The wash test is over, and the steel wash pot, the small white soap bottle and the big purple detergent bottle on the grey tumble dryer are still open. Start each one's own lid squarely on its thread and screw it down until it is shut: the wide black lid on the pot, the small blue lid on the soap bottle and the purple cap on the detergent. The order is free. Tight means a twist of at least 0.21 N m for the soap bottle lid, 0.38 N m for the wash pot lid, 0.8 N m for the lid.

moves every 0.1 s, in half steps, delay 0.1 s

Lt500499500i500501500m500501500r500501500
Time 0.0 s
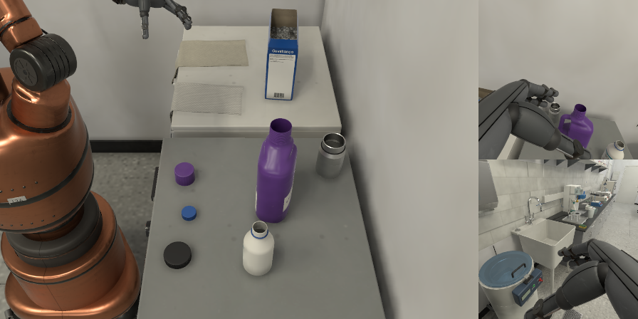C548 R348642343574567508516494401080t513490603i518589604m503590605r489590602e284594433 L461634472541554427411504454081t513510603i518411604m503411605r489410602e347600512

R506506503 L507500492504502500500t500489501i500512501m500512500r500512500
R518518509501502497500 L516500478510504497500i500514501
R537538514502502495500 L529510457519510497500t500487501i500513501m500512500r500512500
R557558522502504495500 L543528436529516496500t500495500i500504500m500505500r500505500
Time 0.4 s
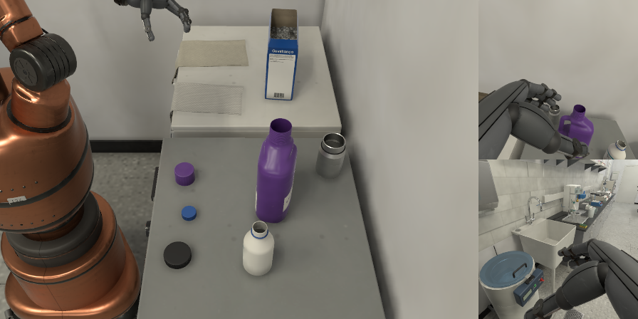C548 R351645344575566508515494401080t513490603i518589604m503590605r489590602e284594433 L464634469540558429411508456067t513501604i518423605m503421605r489420602e349598511

R557556522500504496500 L541536437528514494500t500495500i500503500m500505500r500505500
R541540517500502496500 L529530457519510497500t500489500i500506500
R524526512 L517522473512508498500t500499500i500499500m500501500
R522522511501502497500 L513518477510506497500t501486499i500507499m500504499
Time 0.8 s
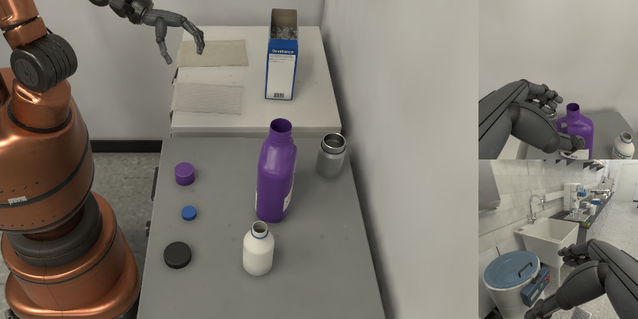C548 R361655348577564507513494401080t513490603i518589604m503590605r489590602e282597429 L472641458535569437407516467052t513492605i518429606m503426605r490426602e363588503

R526526511501502497500 L516520478510506497500t500503500i500498500m500501500
R528532510501500497500 L518522475511506499500
R529532512501500497500e436580448 L517524473511508499500i500496500
R528530515503502496500e432604441 L518528470513508500500t500504500m500499500
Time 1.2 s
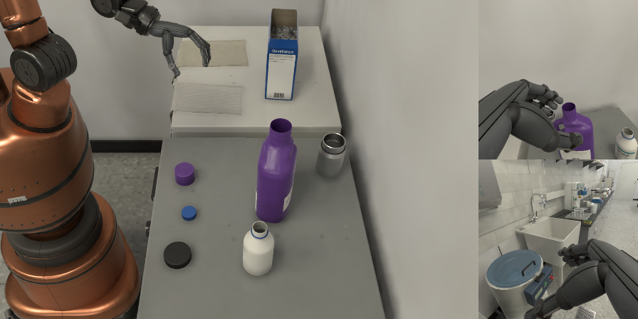C548 R367661351578562506512495401080t513490603i518589604m503590605r489590602e276605422 L475646453533574441406520473052t513492605i518428606m503428605r490426602e371584497

R530526514500502496500e454598447 L522530465513510500500
R537530514499502494500e482578457 L526534464515510499500
R548540518501502493500e500578457 L530540459517512498500
R561558525501502493500 L539554445522516499500
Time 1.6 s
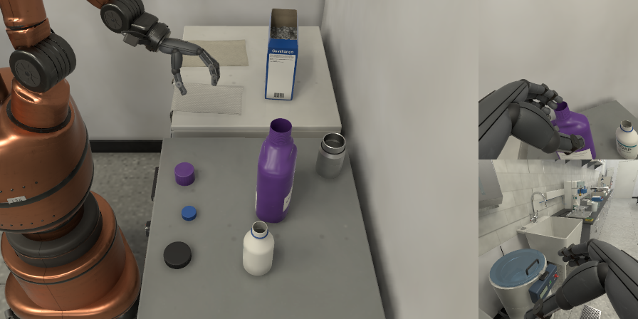C548 R374668354580559505510495401080t513490603i518589604m503590605r489590602e267624411 L480653445529580448404524483055t513494605i518427605m503427605r490426602e382581490

R570570529502504492500 L546564433527522499500
R578574531502504490500 L549570426530524500500
R576572532502504490500 L548568432526522502500
R565564529501504493500e545598474 L542558442522520502500
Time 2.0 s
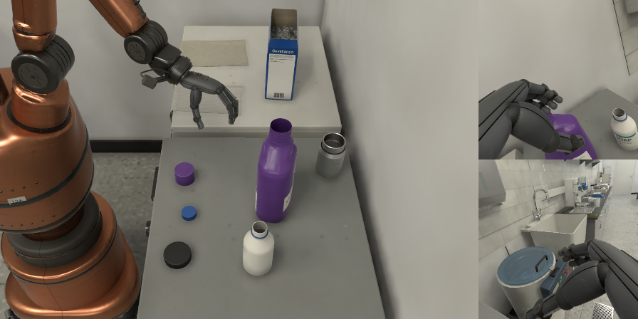C548 R389683360584554504507496400080t513490603i518589604m503590605r489590602e272647401 L490668431521590461403525503055t513494605i518427605m503427605r490426602e402582476

R554558526501504493500 L535548447519518501500
R551554523501502493500 L532546449519518501500
R551552520502502495500 L532546449520518503500
R552550522502502495500 L533546451520518503500
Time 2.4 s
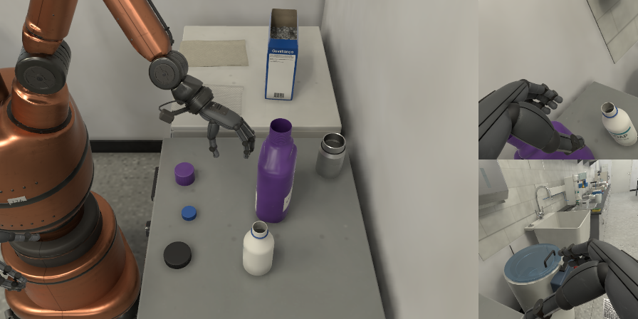C548 R402696365587550502505496400080t513490603i518589604m503590605r489590602e282666396 L498679420515595473404521520055t513494605i518427605m503427605r490426602e421588472

R553554524502504495500 L534550448520520503500
R556558525501504493500e555576509 L536554445521522505500e572552469
R561562525502502492500e558574515 L539556441522522507500e565556456
R563562525502502492500e563548512 L539556441520522508500
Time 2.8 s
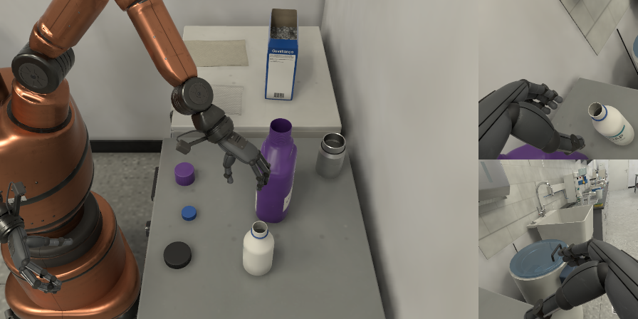C548 R414708370589545501502497400080t513490603i518589604m503590605r489590602e294680397 L506691409508599486408512537055t513494605i518427605m503427605r490426602e436598469

R561562526501504493500e568526509 L538554444519522506500
R561562526501504493500e573514509 L531544456516518505500
R565566529502504492500e580510514 L523532470512512505500
R556556525503502494500e571504514 L513516482506508503500
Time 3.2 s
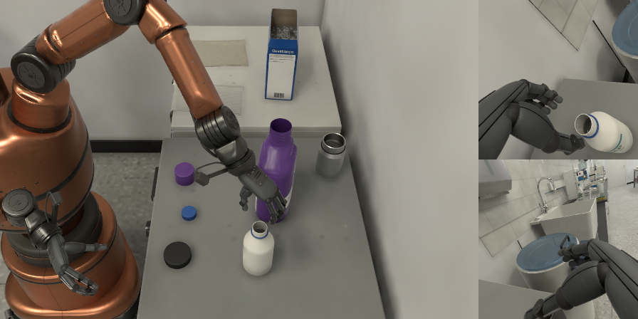C548 R428722376591540500500499400080t513490603i518589604m503590605r489590602e309687399 L513702398501600498413502550055t513494605i518427605m503427605r490426602e449613461

R539540518502502495500e554500512
R521522509e533498507 L499500498
hold
hold
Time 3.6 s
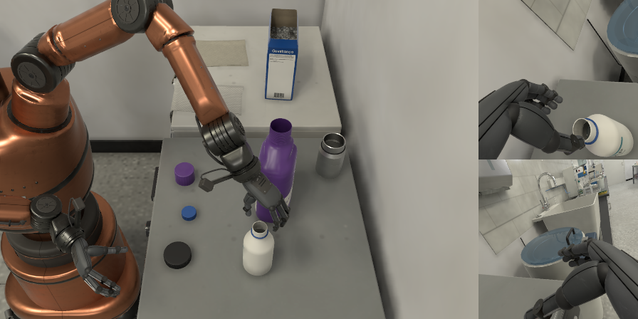C548 R436729379593537499499500400080t513490603i518589604m503590605r489590602e321688402 L515703396500600500415500552055t513494605i518427605m503427605r490426602e452617461

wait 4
R500498500
hold
hold
L498502501
L497514504
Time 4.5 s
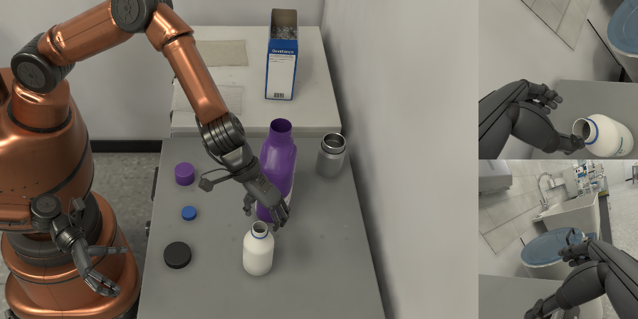C548 R436729379593537499499500400080t513490603i518589604m503590605r489590602e321688402 L515703396500600500415500552055t513494605i518427605m503427605r490426602e452617461

L497528506
L495540507
L495546507
L496542505
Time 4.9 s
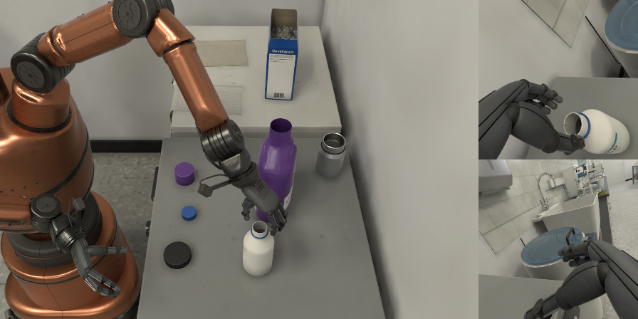C548 R436729379593537499499500400080t513490603i518589604m503590605r489590602e321688402 L514710398500600500415500552055t513494605i518427605m503427605r490426602e453619459

L497530504
L499516503
R498498501
L500500500
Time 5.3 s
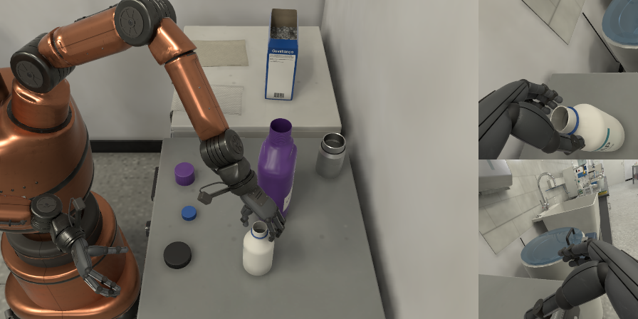C548 R436729379593537499499500400080t513490603i518589604m503590605r489590602e321688402 L514716398500600500415500552055t513494605i518427605m503427605r490426602e454621457

Lt500496500i500505500m500505500r500505500
hold
Lt500496500i500505500m500505500r500505500
Lt500496500i500505500m500505500r500505500
Lt500496500i500505500m500505500r500505500
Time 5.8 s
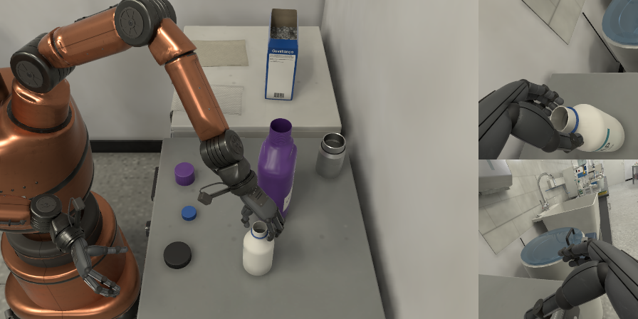C548 R435729379593537499499500400080t513490603i518589604m503590605r489590602e321688402 L514716398500600500415500552047t513491605i518432605m503431605r490431602e454621457

Lt500496500i500505500m500505500r500505500
Lt500496500i500505500m500505500r500505500
Lt500496500i500505500m500505500r500505500
Lt500496500i500505500m500505500r500505500
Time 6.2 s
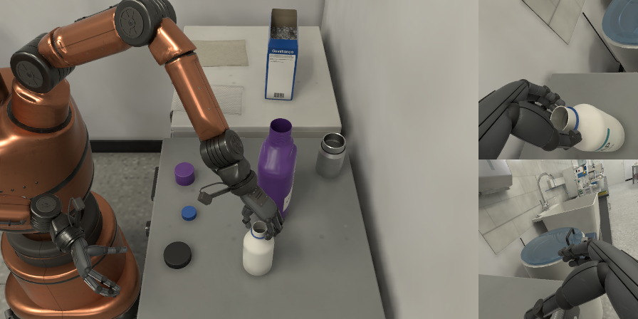C548 R435729379593537499499500400080t513490603i518589604m503590605r489590602e321688402 L514716398500600500415500552037t513487605i518437605m504437605r490437602e454621457

Lt500495500i500505500m500505500r500505500
Lt500495500i500505500m499500500r500505500
Lt500498500i500501500m500501500r500505500
Lt500491498i500504499m500503499
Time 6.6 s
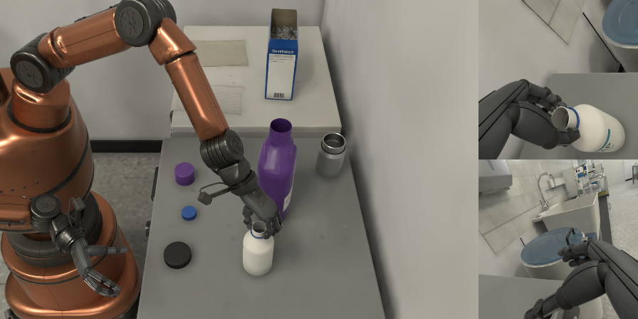C548 R435729379593537499499500400080t513490603i518589604m503590605r489590602e321688402 L514716398500600500415500552030t513483605i518442606m503441606r490443602e454621457

Lt501485496i500508498m501506498
hold
Lt501485496i499510497m500508498r500502500
Lt500486497
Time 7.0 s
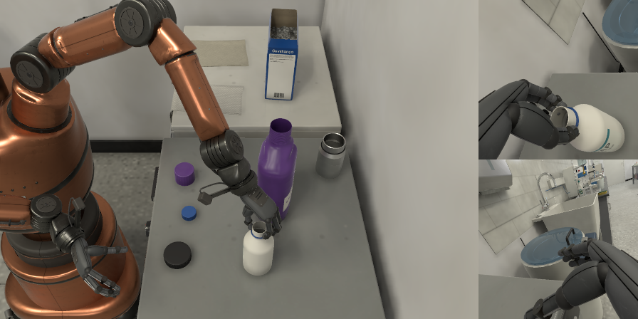C548 R435729379593537499499500400080t513490603i518589604m503590605r489590602e321688402 L514716398500600500415500552027t513481604i518442605m503440605r490446602e454621457

hold
hold
hold
hold
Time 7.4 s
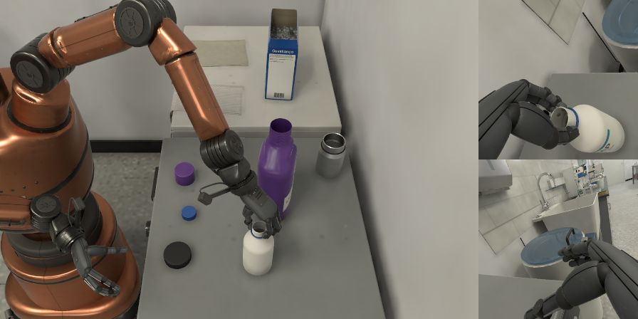C548 R435729379593537499499500400080t513490603i518589604m503590605r489590602e321688402 L514716398500600500415500552027t513481604i517443605m503441605r490448602e454621457

L499498503
hold
hold
hold
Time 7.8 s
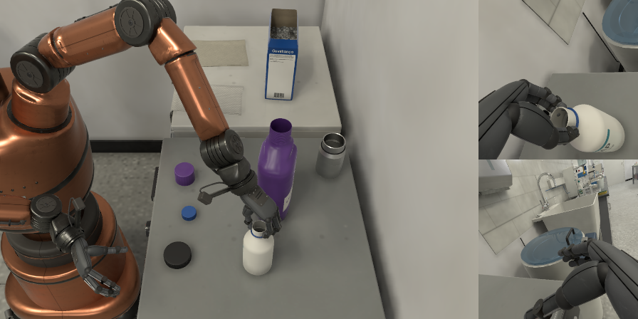C548 R435729379593537499499500400080t513490603i518589604m503590605r489590602e321688402 L514716398500600500415500552027t513482605i517443605m503441605r490448602e454621457

L500486500
L497474499
L489466497t500484496
L476462493t500481495i500510498
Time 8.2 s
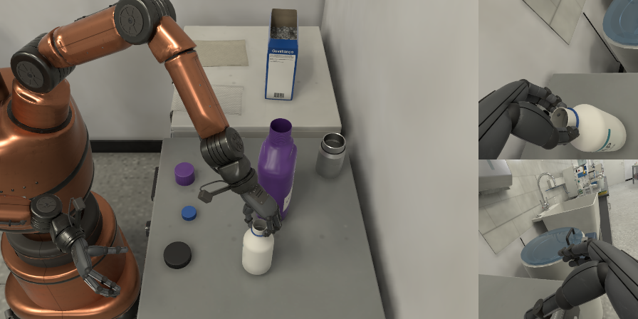C548 R436729379593538499499500400080t513490603i518589604m503590605r489590602e321688402 L514714398500600500415500552027t513482605i517443605m503441606r490448602e453620458

L455460483t500479494i500511497m501508497
L437462475
L424462472t502479494i499511497m501509497
L419464471
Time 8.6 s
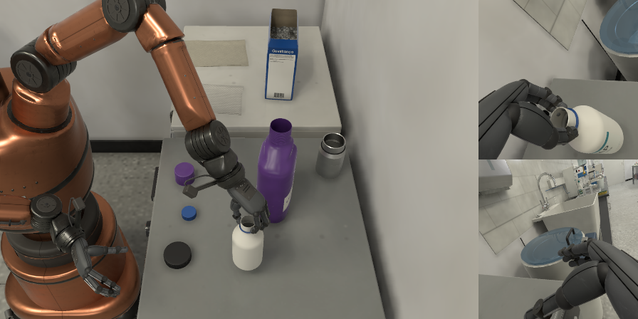C548 R436729379593538499499500400080t513490603i518589604m503590605r489590602e321688402 L505706395500600500415500552026t512481604i518444605m503441606r490448602e448613457

L417474472
L417488472
L414502471
L416514470
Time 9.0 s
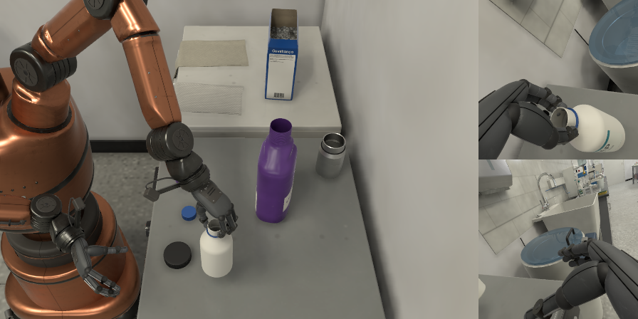C548 R436729379593537499499500400080t513490603i518589604m503590605r489590602e321688402 L487701388500600499415500552026t512481604i518443605m503441606r490448602e441606455

L416524470
L421530471
L435530476e508522473
L448528482
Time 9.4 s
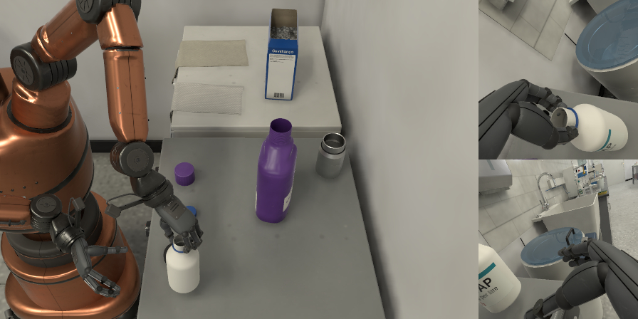C548 R436729379593537499499500400080t513490603i518589604m503590605r489590602e321688402 L470707381500600499415500552026t512481604i518443605m503441606r490448602e439607449

L468526490
L484522495
L496520500
L498518501
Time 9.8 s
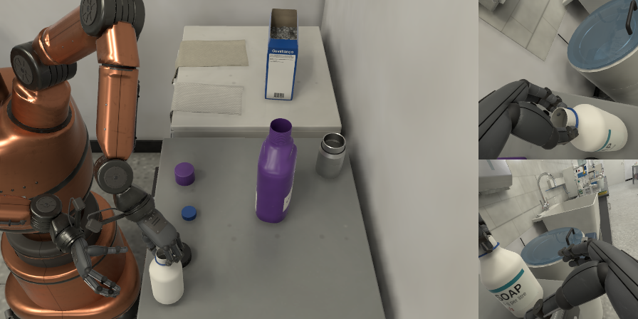C548 R435729379593537499499500400080t513490603i518589604m503590605r489590602e321688402 L462713378500600499415500552026t512481604i518443605m503441606r490448602e441611445

L501510502
hold
hold
hold
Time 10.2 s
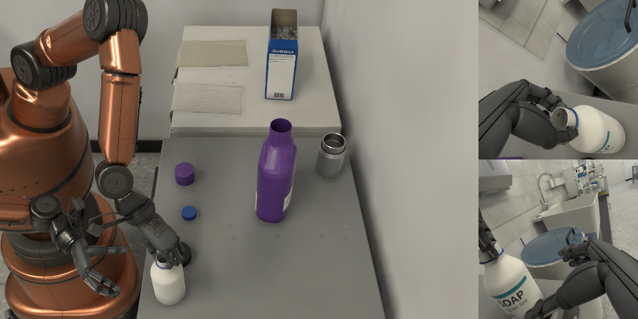C548 R435729379593537499499500400080t513490603i518589604m503590605r489590602e321688402 L462716378500600499415500552026t512481604i518443605m503441606r490448602e442613444

R509502500 L498500501t501489498i500506499m500505499
R519504501e525490505 Lt500499500i500501500m500501500
R532506501e540482508 Lt500502500i500498500m500498500r500498500
R540508499e552482513 Lt500504500i500496500m500496500r500495500
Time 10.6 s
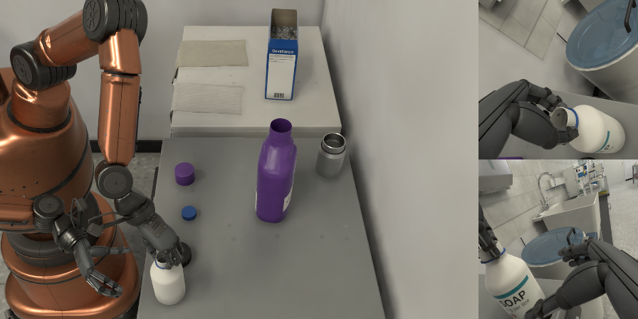C548 R437729379593537499499500400080t513490603i518589604m503590605r489590602e323687403 L462716378500600499415500552028t512482605i518443606m503441606r490448602e442613444

R536510499e546486514 Lt500509499i500488499m500489499r500488500
R524504499e532488510 L500498500t500514499i500483499m500486499r500483500
R512502501 Lt500511500i500488500m500490500
R503498501 L500494500t500505500r500489500
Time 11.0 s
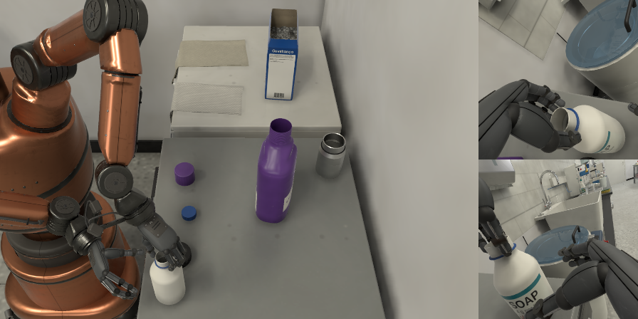C548 R445731379593538499499500400080t513490603i518589604m503590605r489590602e333684405 L462716378500600500415500552046t512490604i518433605m503431605r490437602e442613444

L500482500
L499466503t500503500i500496500m501496500r500492500
L500450513502496499500
L503448528502490499500
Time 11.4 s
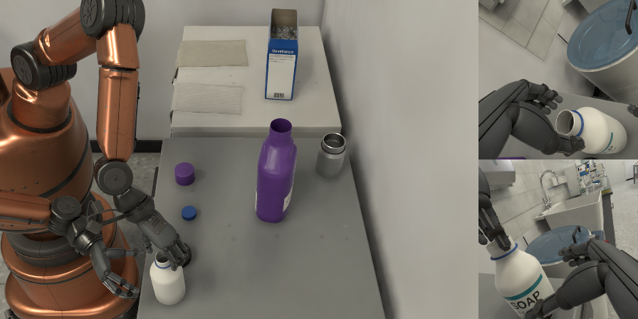C548 R445731379593538499499500400080t513490603i518589604m503590605r489590602e333683405 L462712378500600499415500552057t512496604i518426605m503426606r490426602e441610445

L507486555500478500500
L513534579501468502500
L515558592501464502500
L515562592500462500500e527522508
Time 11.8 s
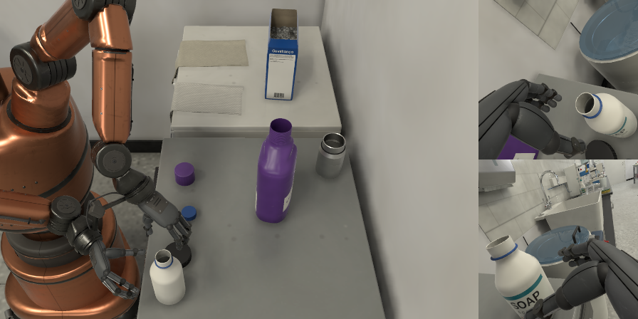C548 R445731379593537499499500400080t513490603i518589604m503590605r489590602e333684405 L463710389500600500408500538063t512499604i518423605m504423606r490422602e438605450

L513562593500462500500e531528506
L513560593500462500500e531532504
L513560593502462499500e531534504
L512560591502464499500e533540507
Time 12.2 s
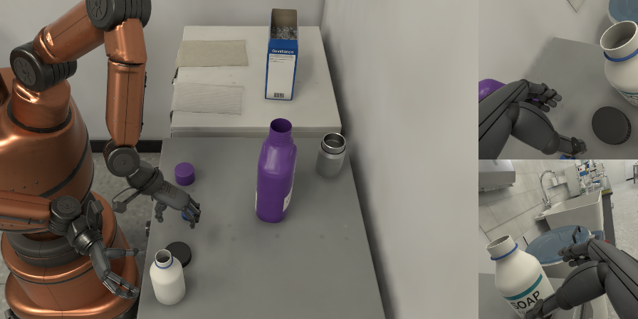C548 R445731379593538499499500400080t513490603i518589604m503590605r489590602e333683405 L466723409500600500401500511064t512499604i518423605m504423606r490422602e444611451

L511560589500464500500
L512554582500466500500
L510542565500474500500
L505526540500484500500
